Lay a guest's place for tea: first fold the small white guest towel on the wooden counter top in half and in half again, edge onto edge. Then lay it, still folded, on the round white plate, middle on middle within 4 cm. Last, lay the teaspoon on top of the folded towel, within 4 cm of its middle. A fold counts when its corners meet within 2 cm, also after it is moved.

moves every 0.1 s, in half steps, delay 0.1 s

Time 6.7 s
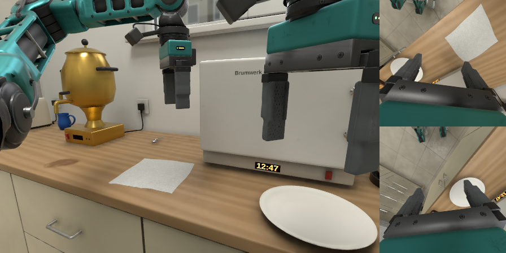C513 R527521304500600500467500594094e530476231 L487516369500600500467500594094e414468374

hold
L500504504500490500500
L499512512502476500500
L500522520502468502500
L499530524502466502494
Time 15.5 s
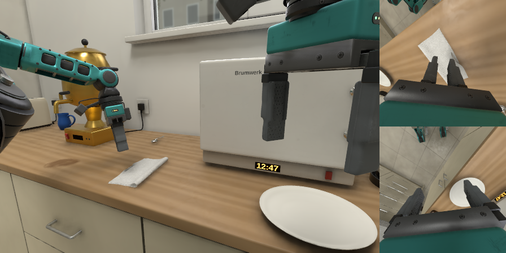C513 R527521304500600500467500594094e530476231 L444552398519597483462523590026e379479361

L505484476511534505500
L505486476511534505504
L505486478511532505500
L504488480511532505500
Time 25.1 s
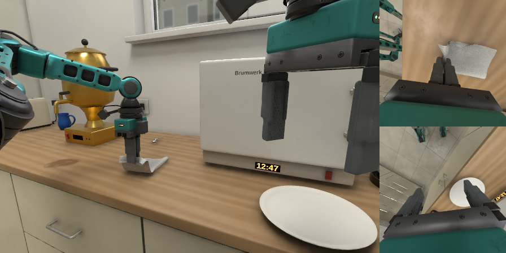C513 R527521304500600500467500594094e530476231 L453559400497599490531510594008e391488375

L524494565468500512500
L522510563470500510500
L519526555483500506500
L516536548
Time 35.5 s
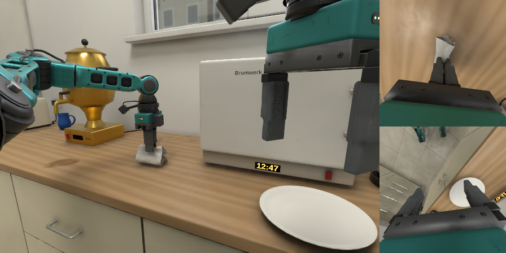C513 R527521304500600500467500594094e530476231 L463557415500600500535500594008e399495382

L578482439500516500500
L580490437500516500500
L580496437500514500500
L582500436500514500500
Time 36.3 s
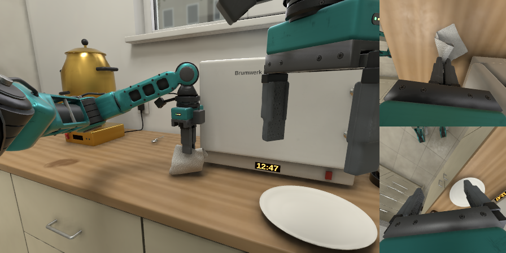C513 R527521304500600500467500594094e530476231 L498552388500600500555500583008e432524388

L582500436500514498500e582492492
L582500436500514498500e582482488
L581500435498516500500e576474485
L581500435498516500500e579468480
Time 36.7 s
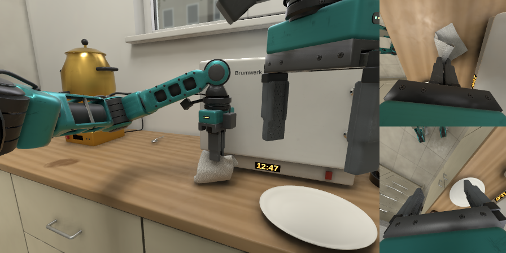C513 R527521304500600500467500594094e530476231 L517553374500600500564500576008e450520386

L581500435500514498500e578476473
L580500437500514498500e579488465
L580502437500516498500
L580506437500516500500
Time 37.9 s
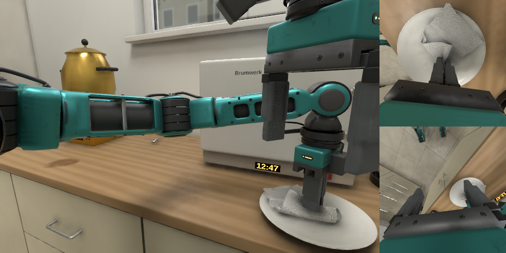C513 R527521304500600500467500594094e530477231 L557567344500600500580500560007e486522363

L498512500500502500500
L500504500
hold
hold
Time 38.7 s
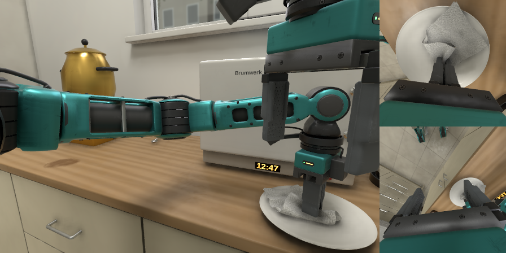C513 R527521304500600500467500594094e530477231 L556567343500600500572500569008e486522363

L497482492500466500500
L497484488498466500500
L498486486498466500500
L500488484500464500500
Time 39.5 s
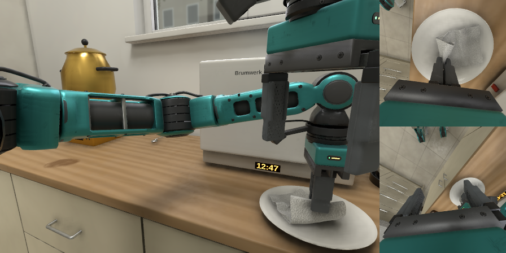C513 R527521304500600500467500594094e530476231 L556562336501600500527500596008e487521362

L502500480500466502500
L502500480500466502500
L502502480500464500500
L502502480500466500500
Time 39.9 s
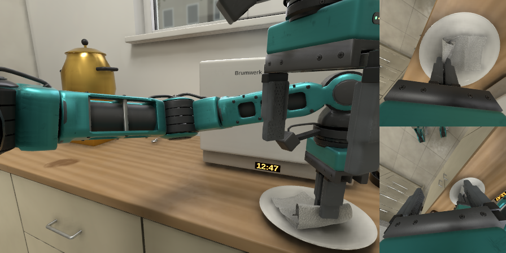C513 R527521304500600500467500594094e530476231 L556562332500600500501500600008e489522359

L504500480500472500500
L504500480500478500500
L502502480500488500500
L502502482
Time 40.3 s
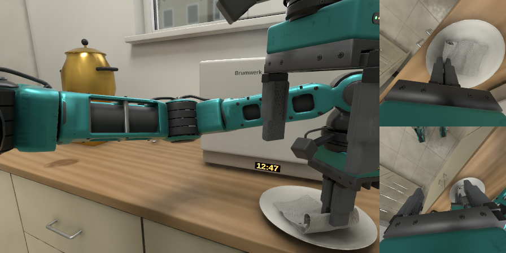C513 R527521304500600500467500594094e530476231 L557562328500600500484500599008e491523356

L501500490
hold
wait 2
L500492504500498500500
L499486508
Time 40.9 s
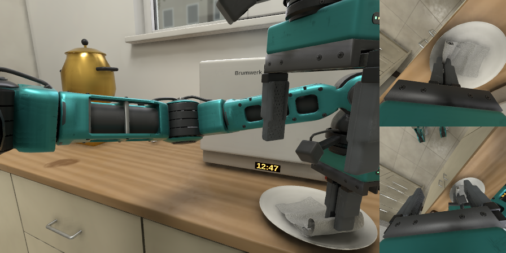C513 R527521304500600500467500594094e530476231 L557562326500600500484500599008e491523356

L498484514
L498484520
L497486526500498500500
L495492528e490490517
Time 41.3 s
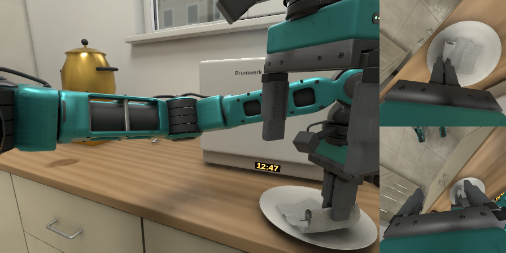C513 R527521304500600500467500594094e530476231 L557559330500600500483500599008e490521358

L494496530
L496498532500498500500
L496504530
L497508528
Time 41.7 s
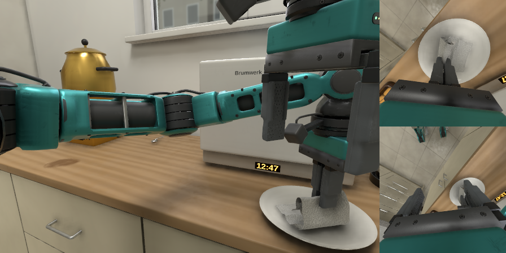C513 R527521304500600500467500594094e530476231 L555558336500600500482500598008e488520361

L497512526
L497512522500498500500
L496512516
L497510508
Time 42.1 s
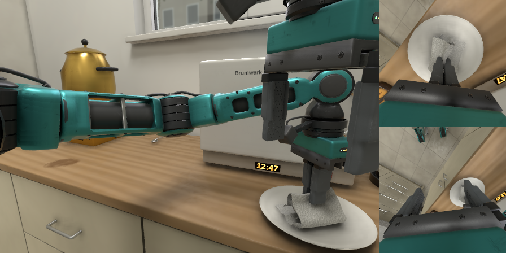C513 R527521304500600500467500594094e530476231 L555560342500600500481500598008e486521363

L500506502
hold
hold
L500490500
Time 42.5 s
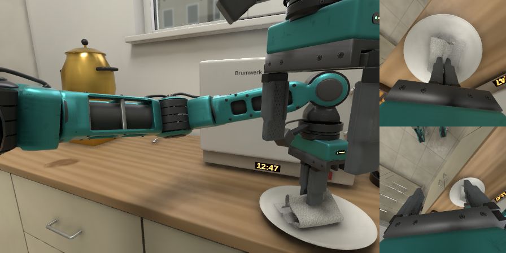C513 R527521304500600500467500594094e530476231 L554562342500600500481500598008e486522363

L500480500
L500478504
L499484510
L498492516
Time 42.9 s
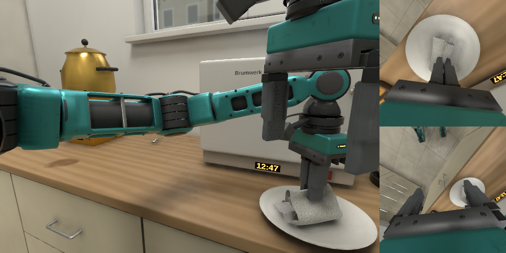C513 R527521304500600500467500594094e530476231 L554558343500600500481500598008e486520364

L496498518
L496504518
L496508514
L499506508
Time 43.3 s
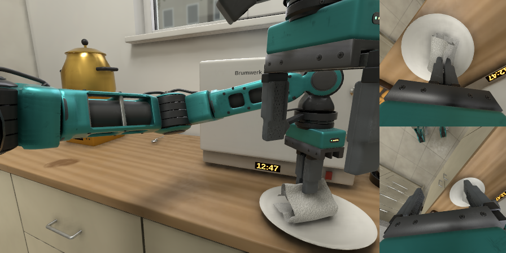C513 R527521304500600500467500594094e530476231 L554558347500600500481500598008e484520365

hold
hold
hold
L500508500
L500518500
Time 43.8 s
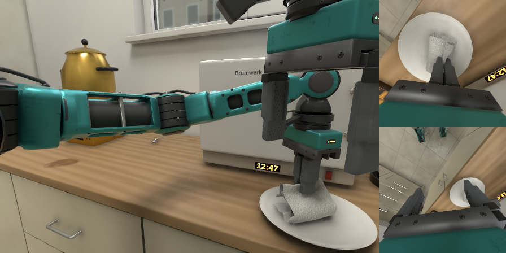C513 R527521304500600500467500594094e530476231 L554558347500600500481500598008e484520365

L500524498
L500524496
L501522490
L502520486
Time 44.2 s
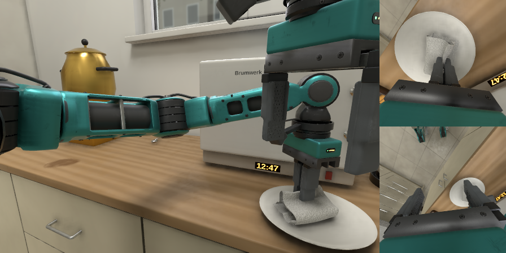C513 R527521304500600500467500594094e530476231 L554563347500600500481500598008e484523365

L502520484
L504518484
L504516486
L503512490
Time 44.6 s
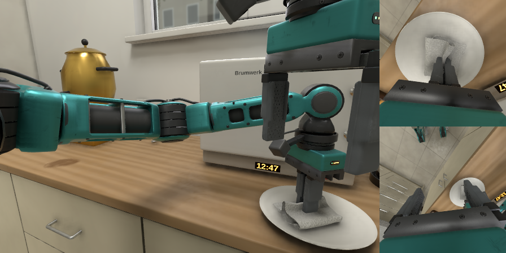C513 R527521304500600500467500594094e530476231 L554568343500600500481500598008e485525364

L501510494
L500508498
hold
hold
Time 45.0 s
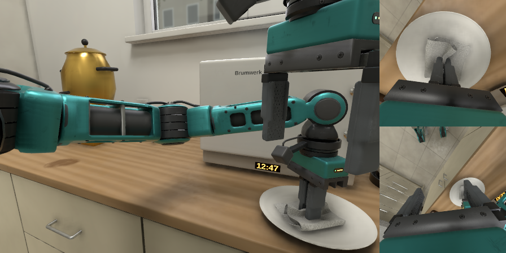C513 R527521304500600500467500594094e530476231 L555569342500600500481500598008e485526363

hold
L500502500500500500514
hold
hold
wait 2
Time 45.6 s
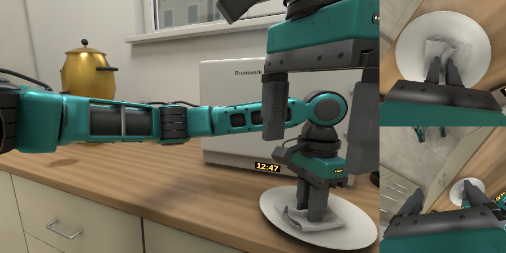C513 R527521304500600500467500594094e530476231 L555570342500600500481500598022e485526363

hold
L500500500500500500513
hold
hold
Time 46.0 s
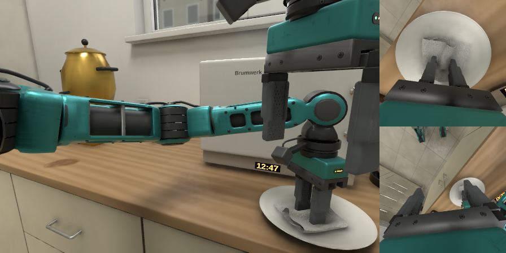C513 R527521304500600500467500594094e530476231 L555570342500600500481500598035e485526363

hold
L500500500500500500513
hold
hold
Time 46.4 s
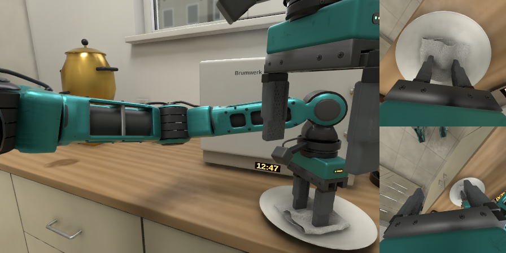C513 R527521304500600500467500594094e530476231 L555570342500600500481500598048e485526363

hold
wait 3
Le499518494
Le502532486
L500500498e502536482
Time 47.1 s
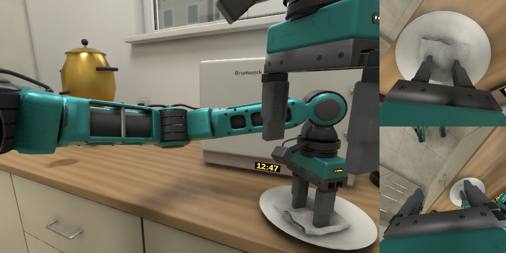C513 R527521304500600500467500594094e530476231 L555570342500600500481500598048e485529362

Le502536480
Le503538476
Le503534476
hold
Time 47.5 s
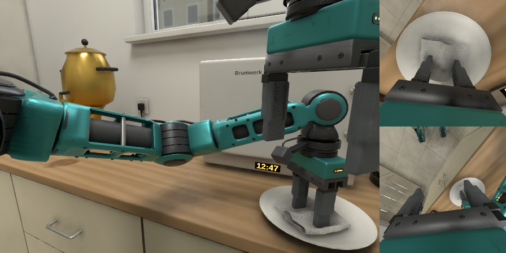C513 R527521304500600500467500594094e530477231 L555569342500600500481500598048e486537357

hold
hold
L500496500500500498500
L502490500501502492500
L504484500500506482500e481498526
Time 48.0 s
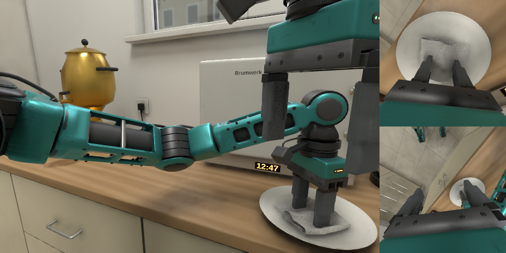C513 R527521304500600500467500594094e530477231 L555569342501600500481500598048e485538357

L504478500501510472500
L492476501502510468500
L480480500502512466500
L466486502502512466500
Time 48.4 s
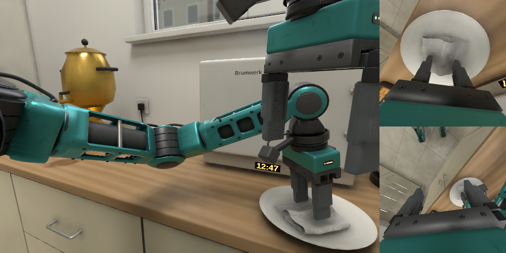C513 R527521304500600500467500594094e530477231 L554564342522597501488502599048e476541366

L458492501502512466500
L458496499502512468500
L464496500502512468500
L474494499500512466500
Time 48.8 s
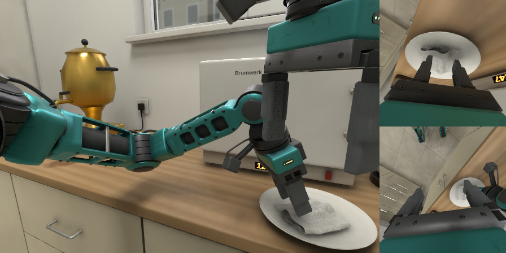C513 R527521304500600500467500594094e530477231 L545562342546589500498501600048e459546374

L482494498500512470500
L490498499502508482500
L498500500501502494500
hold
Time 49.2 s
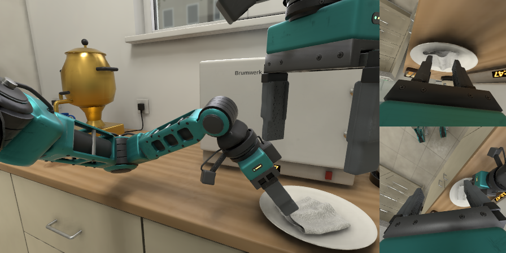C513 R527521304500600500467500594094e530477231 L542562342562579497505500600048e449548377

hold
L510500503498494514500
L519498508498490530497
L531496512498488536500
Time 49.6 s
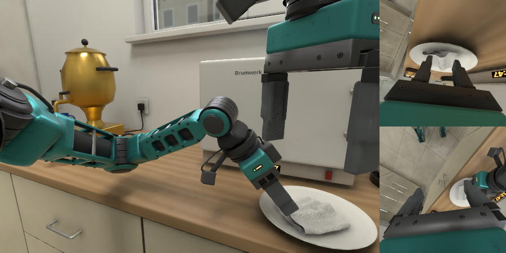C513 R527521304500600500467500594094e530477231 L543562342556583498502501600048e456546375

L541492513498488536500
L548490516498488534500
L550488516500488534500
L546488516500488534500
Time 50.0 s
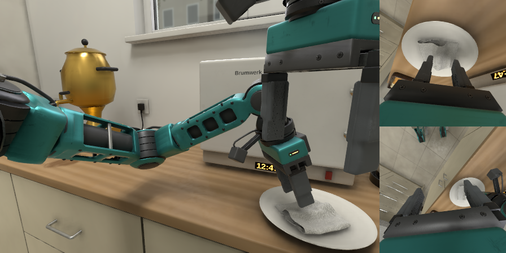C513 R527521304500600500467500594094e530477231 L552560346532595500492503600045e475539367

L541488513498488534500
L531492510498486534500
L521494509498488530500
L511496505500492518500
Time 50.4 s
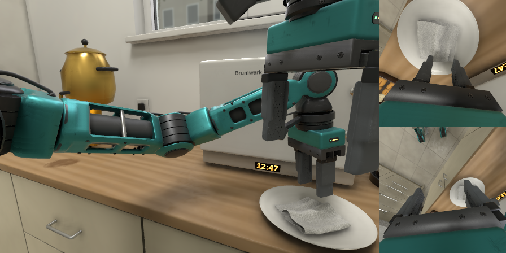C513 R527521304500600500467500594094e530477231 L560557348506600500483501598045e490527356

hold
hold
hold
hold
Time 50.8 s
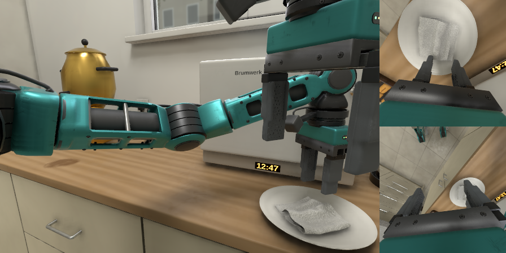C513 R527521304500600500467500594094e530477231 L561557349500600500480500598045e491525355

hold
Le497484512
Le494474517
Le494470517
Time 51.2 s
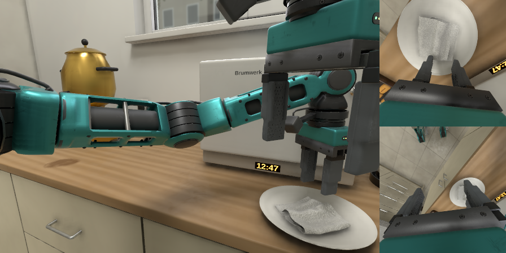C513 R527521304500600500467500594094e530476231 L561557349500600500480500598045e491523357

Le494464517
Le494464515
Le497466512
Le495468509
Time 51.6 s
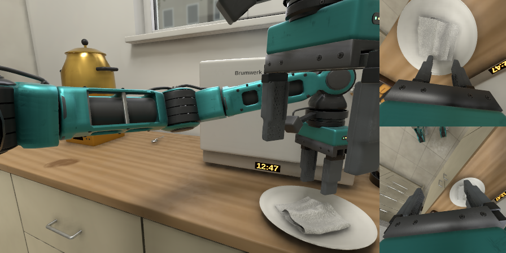C513 R527521304500600500467500594094e530477231 L561557349500600500480500598045e489515360

Le497466508
Le500466504
Le498480502
hold
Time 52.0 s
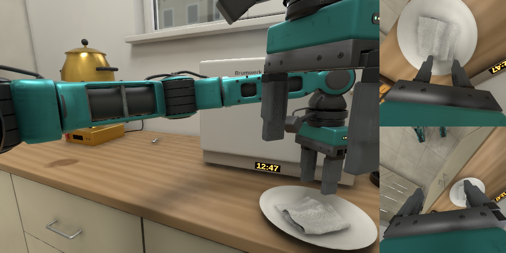C513 R527521304500600500467500594094e530476231 L561557349500600500480500598045e489509361

hold
hold
hold
L492518483
L486534468500500500497
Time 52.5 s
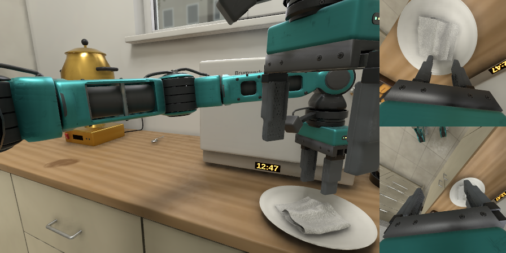C513 R527521304500600500467500594094e530476231 L561557348501600500480500598045e488510362

L486544470
L491544479
L495536489
L499524496
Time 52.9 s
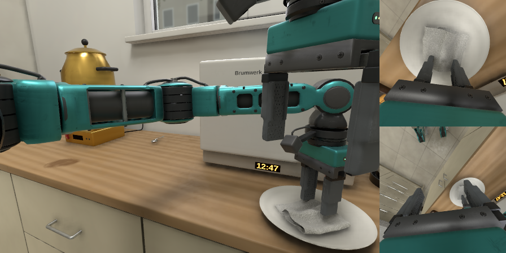C513 R527521304500600500467500594094e530476231 L558567342501600500480500598042e487515363

L500512500
hold
hold
L500500500500500502490
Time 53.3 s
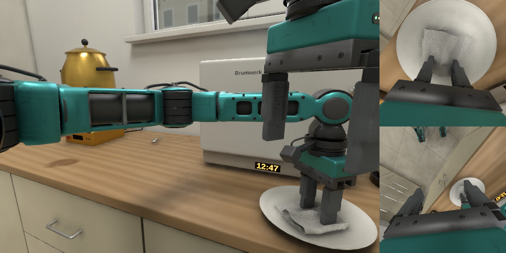C513 R527521304500600500467500594094e530476231 L558569342501600500480500598042e487515363

L500500500500500502490
L500500500500502500490
L500498500500502498490
L500500500500500500490
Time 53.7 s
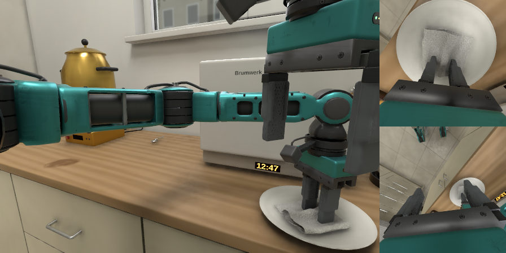C513 R527521304500600500467500594094e530476231 L558569342500600500481500598026e487515363

L500500500500498500490
L500500500500500500490
L500500500500500500492
L500500500500500500494
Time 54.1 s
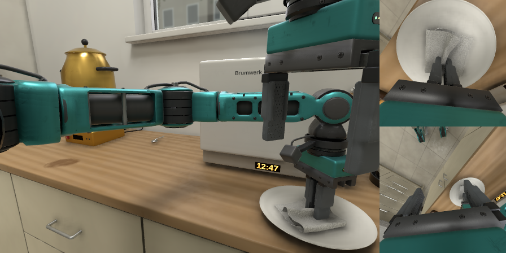C513 R527521304500600500467500594094e530476231 L558569342500600500480500598007e487515362

hold
hold
hold
hold
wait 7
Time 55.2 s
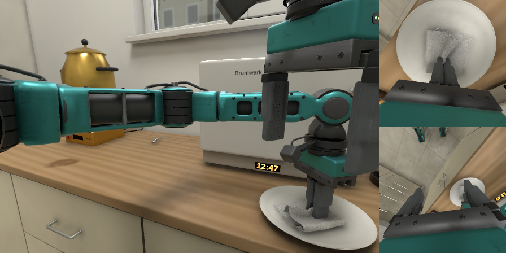C513 R527521304500600500467500594094e530476231 L558569342500600500480500598006e487515362

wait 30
L500498500
L500490500
L500476500
L500460500
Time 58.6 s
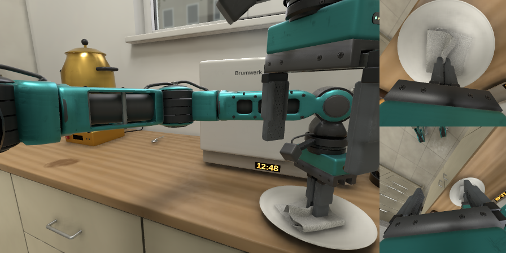C513 R527521304500600500467500594094e530476231 L558567342500600500480500598006e487514363

L500454500e502472500
L500470500
L500490500
L500500500
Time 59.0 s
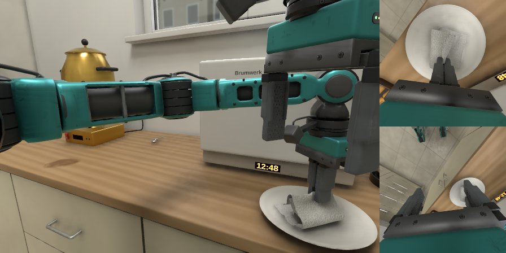C513 R527521304500600500467500594094e530476231 L558560342500600500480500598006e487511363

hold
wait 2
L500498500
L500492500
L500484500
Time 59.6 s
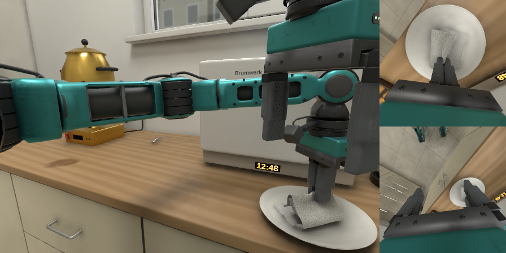C513 R527521304500600500467500594094e530476231 L558560342500600500480500598006e488510363

L500480500
L500478500
L500478500
L500474500
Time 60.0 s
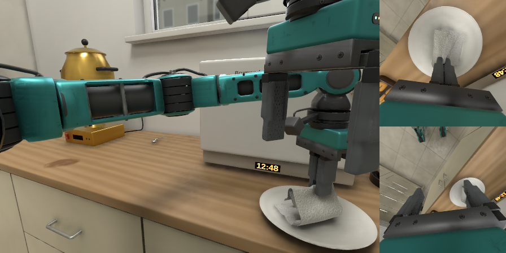C513 R527521304500600500467500594094e530476231 L558555342500600500480500598006e488508362

L500456500
L500436500
L496422501500502500500
L489418505502506500500
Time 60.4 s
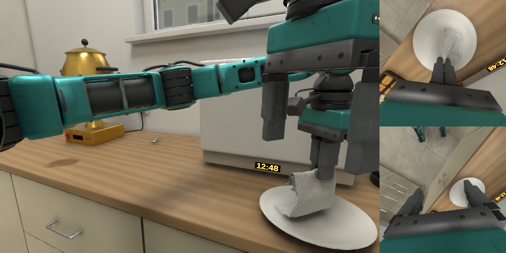C513 R527521304500600500467500594094e530476231 L558544342500600500481500598006e488502361

L472426513504508500500e485460510
L453438520504510500500e464458530
L434462528502510500500e446470550
L422484531502512500500e434496560
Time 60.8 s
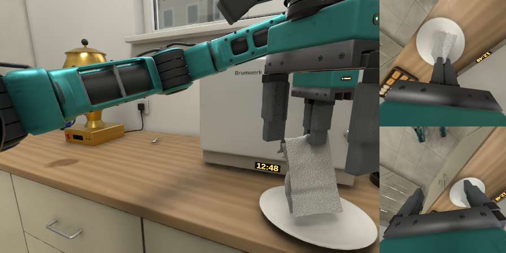C513 R527521304500600500467500594094e530476231 L551529346501600502487498599006e481494367

L419498534502512500500e434514558
L419504534502512500500e431514554
L417506534504510500490e427514550
L417506534504510500500e426512543
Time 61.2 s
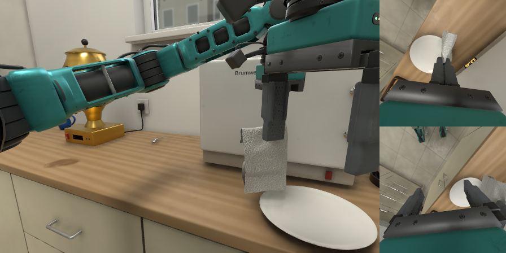C513 R527521304500600500467500594094e530476231 L533528353502600504496496600006e465497379

L419508534502512502500
L419506534502512502500
L417506534502510500500
L417506532504510500500
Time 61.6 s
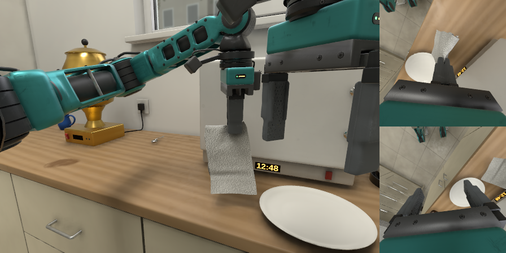C513 R527521304500600500467500594094e530476231 L514530360502600506505494600002e448500386

L419506532504512502500
L419504534504512502500
L417504534502512500500
L417506534502512500500
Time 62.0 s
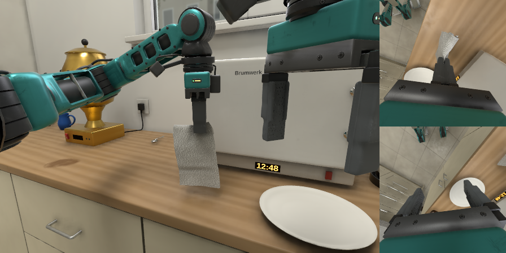C513 R527521304500600500467500594094e530476231 L496531367503600509513491599002e429504389

L419506534504512500500
L421504535504510500500
L419504532502510500500
L417504532502512500500
